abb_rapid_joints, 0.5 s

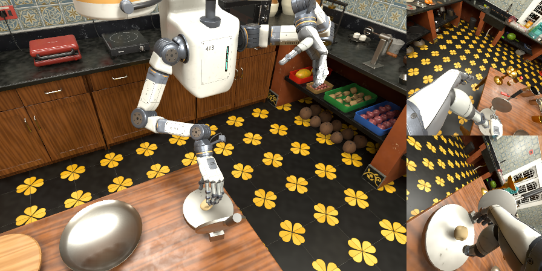R joints 4 30 -27 115 -5 -71 20, 441 -206 88, 15 -34 -93, 98 19 9, 68, tips 15 5 124, 21 88 126, 4 88 126, -13 88 122, -27 90 109. L joints 98 51 -55 118 80 -91 125, 446 85 501, 26 -74 -62, -78 -54 32, 96, tips 15 12 123, 21 -106 124, 4 -106 125, -13 -107 122, -28 -104 102. Torso joints 622. Camera 956 -499 867, -67 35 -65, 45 89 1
T_ROB_R: MoveAbsJ [4.2,30.5,-26.6,114.6,-4.6,-70.6,20.2], vmax, fine, tool0;
T_ROB_R: g_MoveTo 67.8;
T_ROB_R: Set_thumb [14.8,5.1,124.4];
T_ROB_R: Set_index [21.4,88.1,125.5];
T_ROB_R: Set_middle [3.9,87.7,125.7];
T_ROB_R: Set_ring [-12.6,88.3,121.9];
T_ROB_R: Set_little [-27.4,90.3,108.7];
T_ROB_L: MoveAbsJ [97.8,50.9,-55.3,118.3,80.5,-90.9,124.7], vmax, fine, tool0;
T_ROB_L: g_MoveTo 96.0;
T_ROB_L: Set_thumb [15.0,12.0,123.1];
T_ROB_L: Set_index [21.1,-105.6,124.2];
T_ROB_L: Set_middle [4.0,-106.2,125.3];
T_ROB_L: Set_ring [-12.6,-106.9,121.5];
T_ROB_L: Set_little [-28.2,-104.4,102.2];
Set_torso [622.0];

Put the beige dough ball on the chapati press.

T_ROB_R: MoveAbsJ [8.1,27.4,-28.0,126.7,-4.9,-87.1,17.8], vmax, fine, tool0;
T_ROB_R: g_MoveTo 67.6;
T_ROB_R: Set_thumb [14.9,5.2,124.4];
T_ROB_R: Set_middle [4.0,87.8,125.7];
T_ROB_R: Set_ring [-12.5,88.5,121.9];
T_ROB_R: Set_little [-27.3,89.8,108.8];
